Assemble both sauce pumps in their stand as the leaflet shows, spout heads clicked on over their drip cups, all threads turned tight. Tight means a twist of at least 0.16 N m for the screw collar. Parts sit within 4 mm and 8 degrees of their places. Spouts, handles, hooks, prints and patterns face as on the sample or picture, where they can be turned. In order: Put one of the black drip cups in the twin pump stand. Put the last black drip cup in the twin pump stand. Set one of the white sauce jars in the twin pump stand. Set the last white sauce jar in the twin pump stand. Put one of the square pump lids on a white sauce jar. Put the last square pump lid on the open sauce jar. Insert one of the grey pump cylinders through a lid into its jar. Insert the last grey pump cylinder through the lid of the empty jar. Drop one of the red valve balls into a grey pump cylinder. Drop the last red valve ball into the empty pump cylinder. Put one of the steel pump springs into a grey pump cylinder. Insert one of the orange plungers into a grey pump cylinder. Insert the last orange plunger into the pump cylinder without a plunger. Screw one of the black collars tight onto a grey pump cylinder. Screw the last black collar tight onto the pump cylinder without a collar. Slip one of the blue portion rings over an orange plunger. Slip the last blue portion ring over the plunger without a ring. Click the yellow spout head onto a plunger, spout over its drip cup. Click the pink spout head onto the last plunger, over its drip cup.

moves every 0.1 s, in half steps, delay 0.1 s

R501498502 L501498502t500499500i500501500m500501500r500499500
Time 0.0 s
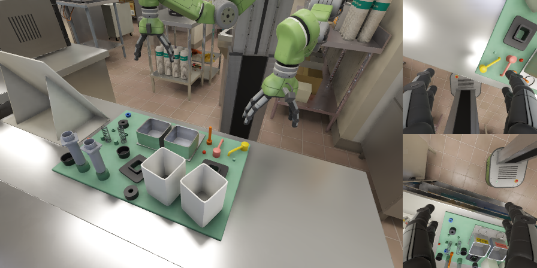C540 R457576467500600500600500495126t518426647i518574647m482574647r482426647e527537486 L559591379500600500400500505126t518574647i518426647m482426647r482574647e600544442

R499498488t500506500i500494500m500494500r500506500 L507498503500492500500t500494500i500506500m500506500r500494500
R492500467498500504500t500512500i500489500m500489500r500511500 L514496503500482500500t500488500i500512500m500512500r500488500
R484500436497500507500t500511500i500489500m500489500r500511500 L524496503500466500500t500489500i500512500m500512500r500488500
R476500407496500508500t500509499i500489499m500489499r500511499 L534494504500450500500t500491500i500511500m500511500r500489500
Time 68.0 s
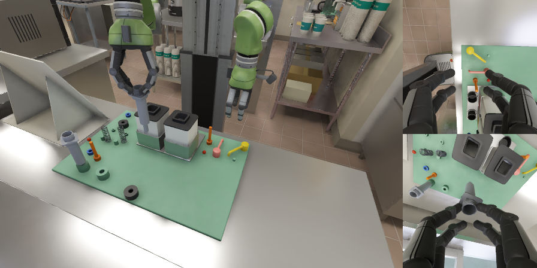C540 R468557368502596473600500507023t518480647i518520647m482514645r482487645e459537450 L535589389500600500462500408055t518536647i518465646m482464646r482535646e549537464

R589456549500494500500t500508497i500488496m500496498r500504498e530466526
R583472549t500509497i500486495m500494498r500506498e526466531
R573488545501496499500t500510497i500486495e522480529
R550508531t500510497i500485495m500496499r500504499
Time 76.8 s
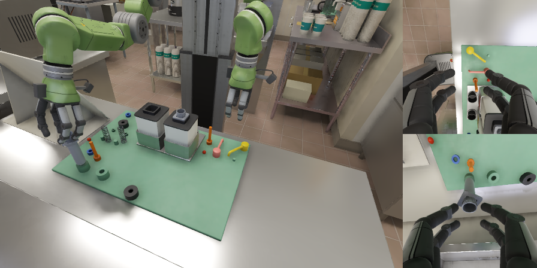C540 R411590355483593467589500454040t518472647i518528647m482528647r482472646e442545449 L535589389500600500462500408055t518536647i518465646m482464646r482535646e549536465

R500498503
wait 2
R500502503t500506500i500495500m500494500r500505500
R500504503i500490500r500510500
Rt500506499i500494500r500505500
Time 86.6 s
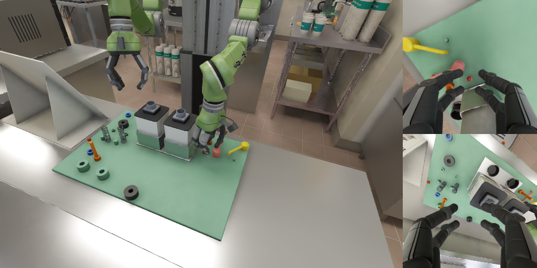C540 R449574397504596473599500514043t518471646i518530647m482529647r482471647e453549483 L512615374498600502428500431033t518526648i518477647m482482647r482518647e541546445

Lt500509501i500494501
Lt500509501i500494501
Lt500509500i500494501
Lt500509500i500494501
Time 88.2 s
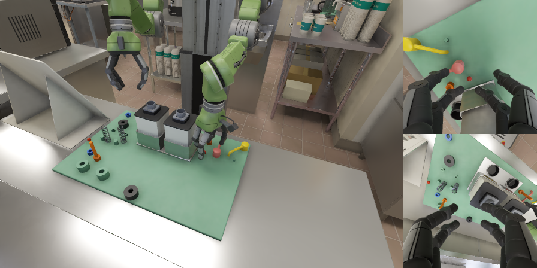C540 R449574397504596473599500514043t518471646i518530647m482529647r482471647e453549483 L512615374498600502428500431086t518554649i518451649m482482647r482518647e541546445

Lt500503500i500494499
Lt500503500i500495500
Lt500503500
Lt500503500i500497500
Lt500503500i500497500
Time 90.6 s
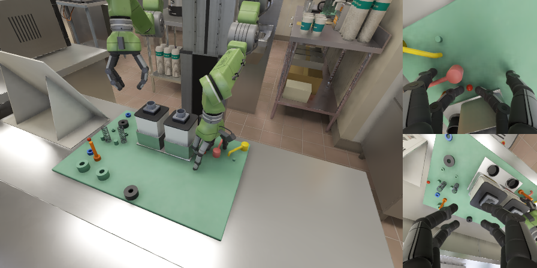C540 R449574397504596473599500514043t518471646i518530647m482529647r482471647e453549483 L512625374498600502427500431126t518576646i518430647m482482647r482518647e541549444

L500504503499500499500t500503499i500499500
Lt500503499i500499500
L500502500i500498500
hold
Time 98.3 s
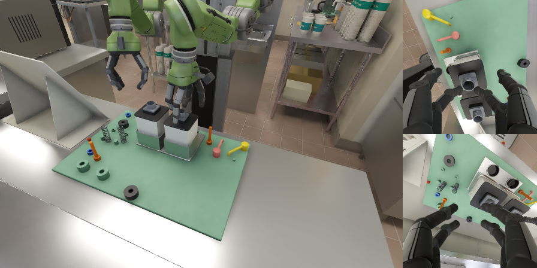C540 R449574397504596473599500514043t518471646i518530647m482529647r482471647e453549483 L492584380499600501439500421102t518559652i518440651m482478647r482517646e534537443

Li500505501m500497500r500503500
R499500501t500502501i500497500m500497500r500503500 L503496503t500497500i500504501m500497500r500503500
R490506499500512500500t500504501i500494500m500495500r500505500 L506484503t500495500i500504500m500497500r500504500
R480516498499526501500t500504500r500505500 L511474503t500495500i500503500m500496500r500504500
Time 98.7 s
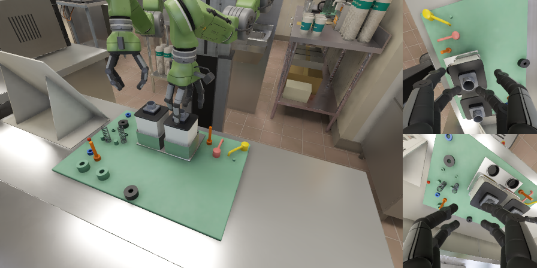C540 R448574397504596473599500513040t518472647i518528647m482528646r482472647e453549483 L493583380499600501439500421091t518554652i518446653m482475647r482520646e535536443

R466528495497544500500t500506500i500494500m500495500r500505500 L534480499t500496500r500504500
R453538491496560502500t500502500i500498500m500499500r500502500 L561498497t500496500i500502500m500497500r500504500
R447542488496570502500t500505498i500493498m500494498r500507498e499514499 L578516497500498497500t500496500i500503500r500504500
R445546489496574502500t500502500i500498500m500498500r500502500 L581530497t500496500r500504501
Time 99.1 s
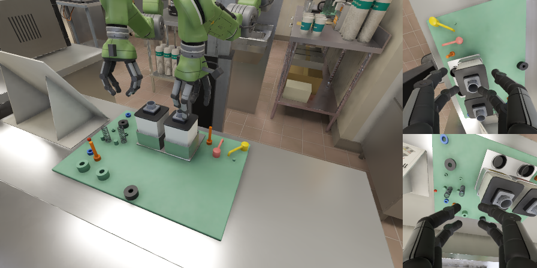C540 R440581395493596471597500477029t518477647i518523647m482523646r482477647e453553483 L501581380499600501439500421083t518548652i518449652m482471647r482525646e539536446

R443546487494574503500t500503499i500496499m500497499r500503499 L575536497499500499500t500497499i500502500r500504500
R442546486496574504500t500505499i500493498m500494498r500506498 L566532497t500497499i500502500
R442546486496574504500t500500501i500501501m500500501r500499501 L548522496t500497499
R440548487496576504500i500503501 L531514499t500496499i500502500
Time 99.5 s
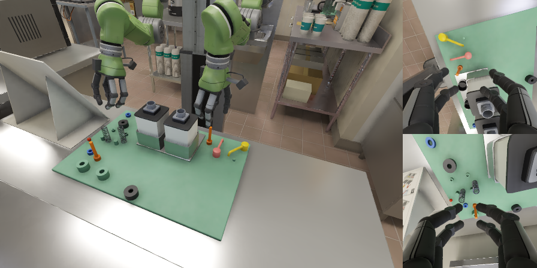C540 R427591392477595477571500430019t518482645i518516645m482518645r482483645e452555478 L516588379499600500439500421076t518544651i518452652m482470647r482529646e544539450

R440548487496576504500t500497501 L513506501t500496499
R442546486497574506500 Lt500496499i500502500
R446548487499568504500 Lt500496499
R453550488499558504500 Lt500496499
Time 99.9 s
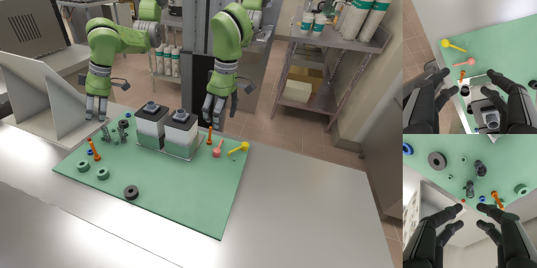C540 R414601389465593492524500403025t518479647i518521647m482520647r482479647e450555468 L519589378500600500439500421069t518538650i518454652m482470647r482530646e544539450

R467542494499542504500 Lt500496499
R479532499499526501500 Lt500496499
R473532508499512501500 L503498503t500496498
R464536515 Lt500496498
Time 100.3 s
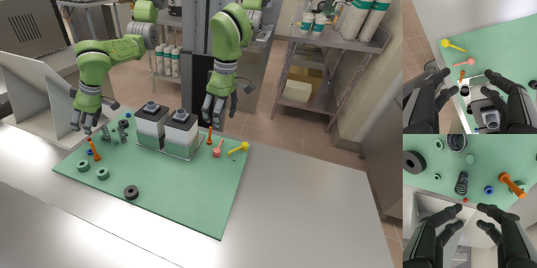C540 R407610388463593502497500400026t518479647i518521647m482520647r482479647e447555463 L519589378500600500439500421063t518534649i518454652m482470647r482530646e544539450

R462530519 Lt500497498
R469520515
R483510509 Lt500499500
hold
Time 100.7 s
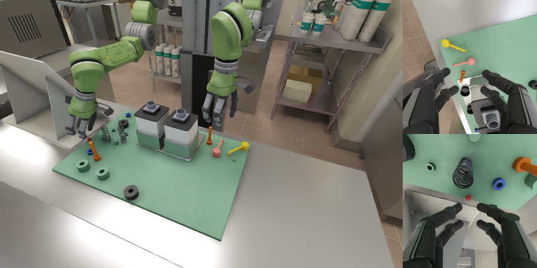C540 R400616391462593502496500400026t518479647i518521647m482520647r482479647e446556464 L519589378500600500439500421060t518530646i518454652m482470647r482530646e544539450

hold
hold
hold
hold
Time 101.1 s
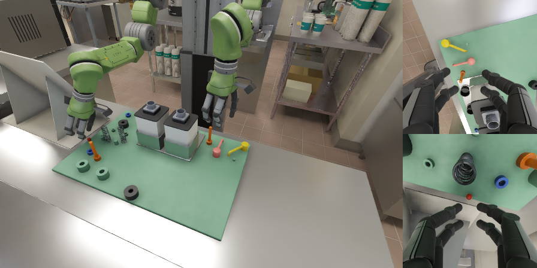C540 R399616391462593501497500400026t518479647i518521647m482520647r482479647e446556464 L519589378500600500439500421059t518529647i518454652m482470647r482530646e544539450

R500516503
R503532503499500499500
R503532503
R501522501
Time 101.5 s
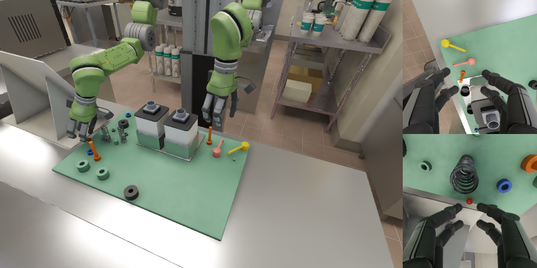C540 R399621391463593501497500400026t518479647i518521647m482520647r482479647e446557464 L519589378500600500439500421059t518529647i518454652m482470647r482530646e544539450

hold
R500502503500500500500
hold
hold
R501500501t500503500i500497500m500497500r500503500
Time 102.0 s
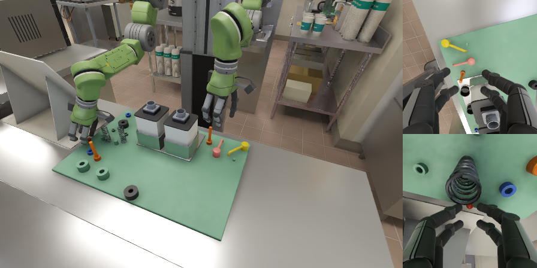C540 R399623391463593501496500400026t518479647i518521647m482520647r482479647e446557464 L519589378500600500439500421059t518529647i518454652m482470647r482530646e544539450

R501504501t500505500i500495500m500495500r500506500
Rt500505500i500495500m500495500
Rt500505500i500495500m500495500r500506500
Rt500505500i500495500m500495500r500505500
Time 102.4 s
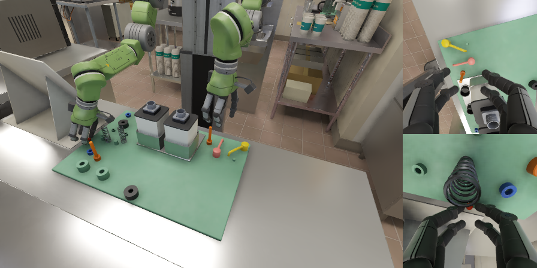C540 R399624391463593501496500400016t518485647i518517647m482516647r482485647e446557464 L519589378500600500439500421059t518529647i518454652m482470647r482530646e544539450

Rt500503499i500495498m500495498r500505498
Rt500506497i500489496m500490496r500510496
Rt500508497i500487495m500488495r500512495
Rt500504499i500495499m500496499r500504499
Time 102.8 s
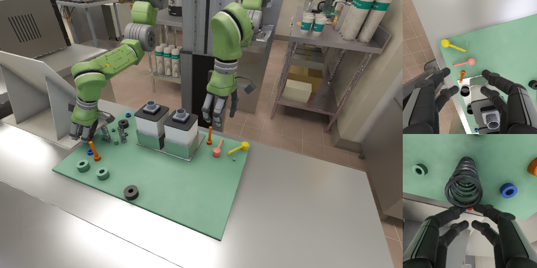C540 R399624391463593501496500400009t518488646i518513646m482507644r482493644e446557464 L519589378500600500439500421059t518529647i518454652m482470647r482530646e544539450

R500486500
R503470500
R508456497
R518450495
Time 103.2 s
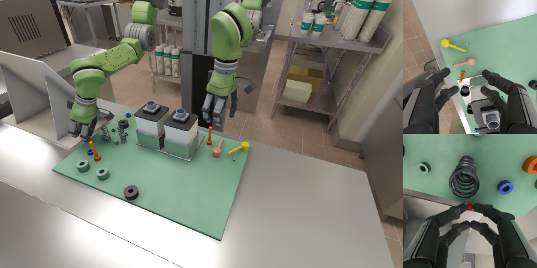C540 R400619391463593501496500400010t518488646i518514646m482507645r482493645e446556464 L519589378500600500439500421059t518529647i518454652m482470647r482530646e544539450

R535450489t500503499m500500501r500501500
R546452483t500504499i500494498m500499500
R535456486t500505498i500493497m500498499r500502499
R520456497i500493498m500497499r500503499
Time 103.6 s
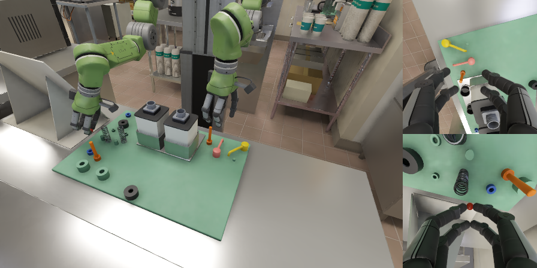C540 R408608388463593501497500400009t518488646i518513646m482507645r482493645e448555463 L519589378500600500439500421059t518529647i518454652m482470647r482530646e544539450

R526448505500494500500t500503499i500495499m500499500r500501500
R544440506500488500500
R564442508500484500500
R579448510500482500500
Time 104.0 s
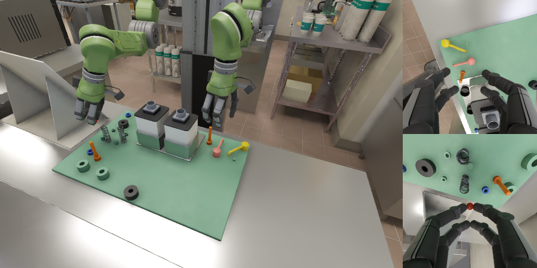C540 R416597389463593498504499400010t518488647i518513647m482507645r482493645e451554465 L519589378500600500439500421059t518529647i518454652m482470647r482530646e544539450

R587454511501480501500t500502499i500496499m500501500r500499500
R588456509503480500500i500497499
R588456509501480499500i500498499m500502500r500498500
R588454509501480499500
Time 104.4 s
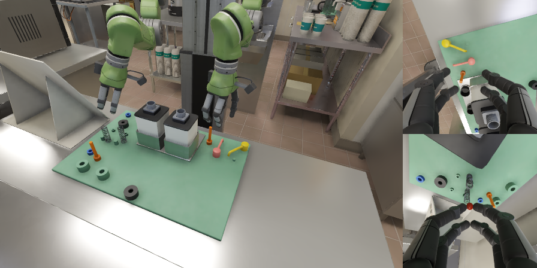C540 R435587390463593493519500402010t518487646i518514647m482508645r482492645e455552469 L519589378500600500439500421059t518529647i518454652m482470647r482530646e544539450

R587454511501480499500t500502500r500499501
R587456511500480500500t500504499i500494498m500498500r500502500
R581466511500480500500t500505498i500492497m500495498r500505498
R572478508501482499500t500504498i500493497m500497499r500504498
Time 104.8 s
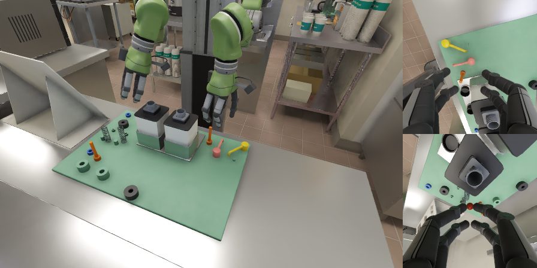C540 R453579392464593487533499406009t518488647i518513647m482508645r482493645e459549470 L519589378500600500439500421059t518529647i518454652m482470647r482530646e544539450

R551498507501488499500i500494499m500499500r500501500
R530512504500494500500t500503500i500496499m500500501r500499501
R511516503t500502499m500501500
R501514501i500497498m500501500r500499500
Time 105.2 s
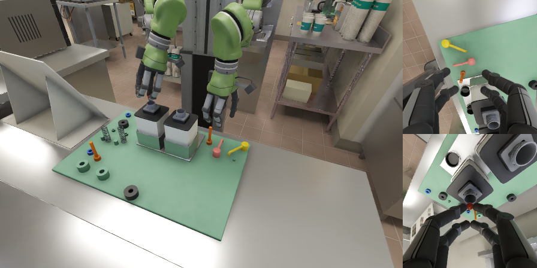C540 R461580393465593485539500408010t518488647i518513647m482508646r482492646e461550471 L519589378500600500439500421059t518529647i518454652m482470647r482530646e544539450

R499510501t500502499i500497499
R500508503r500499500
Rm500501501
Ri500497499
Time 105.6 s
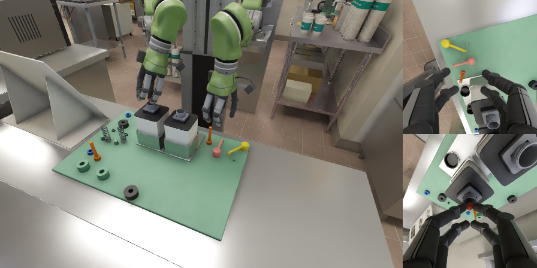C540 R461582393465593485539500408010t518488647i518514647m482509646r482492646e461551471 L519589378500600500439500421059t518529647i518454652m482470647r482530646e544539450

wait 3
Rt500501500r500499501
R497500503i500498499m500501500
hold
hold
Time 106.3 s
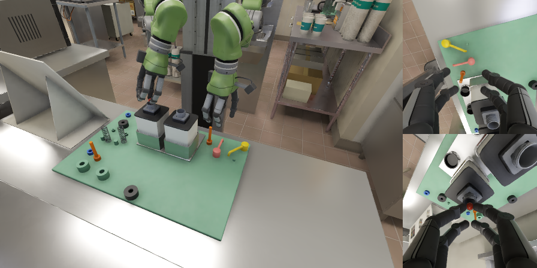C540 R460582393465593485539500408010t518487647i518514647m482510646r482491646e461551471 L519589378500600500439500421059t518529647i518454652m482470647r482530646e544539450

Rt500502499
hold
hold
Rt500501500i500499500
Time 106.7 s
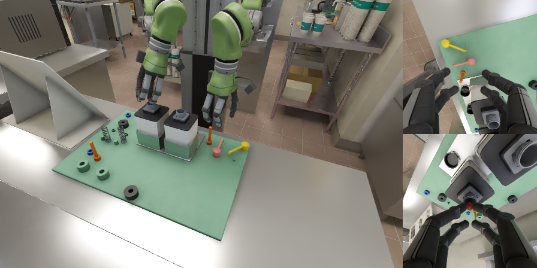C540 R460582393465593485539500408010t518487647i518514647m482510646r482490647e461551471 L519589378500600500439500421059t518529647i518454652m482470647r482530646e544539450

Rt500499500i500501500r500499500
R500498503t500498500m500502500r500498500
R500496503t500497500i500502500m500503500r500497500
Rt500497500i500503500m500504500r500497500
Rt500493500i500507500m500508500r500491500
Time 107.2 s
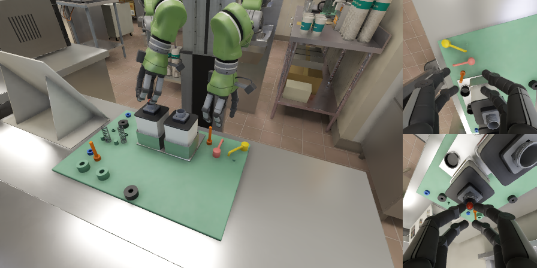C540 R460581393466593485539500408014t518485647i518515647m482512646r482489647e461551471 L519589378500600500439500421059t518529647i518454652m482470647r482530646e544539450

Rt500495500i500505500
Rm500506500
hold
R499494501500498500500t500497499i500503499m500504500r500496500
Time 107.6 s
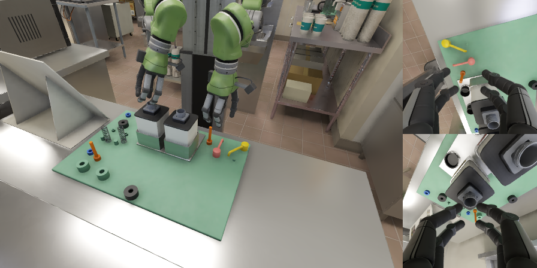C540 R460581393466593485539500408025t518480647i518521647m482519646r482481647e461551471 L519589378500600500439500421059t518529647i518454652m482470647r482530646e544539450

R496480502t500496499i500504499m500504500r500495500
R480474500501494499500t500497500r500496500
R453490497501484496500i500502500e485498507
R431512494503476494500e476508516 Le500494500
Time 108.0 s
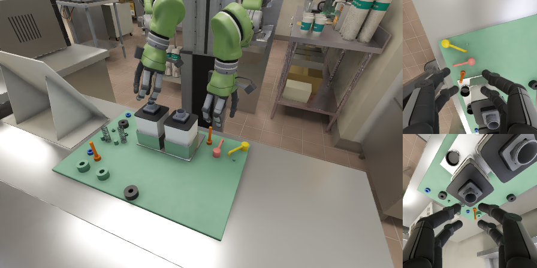C540 R458578392467593485542500409032t518476646i518524646m482523646r482476647e459549472 L519589378500600500439500421059t518529647i518454652m482470647r482530646e544539450

R419532495503474494500m500501500
R418542493503472494500
R418548493503472494500
R418546493503472497500
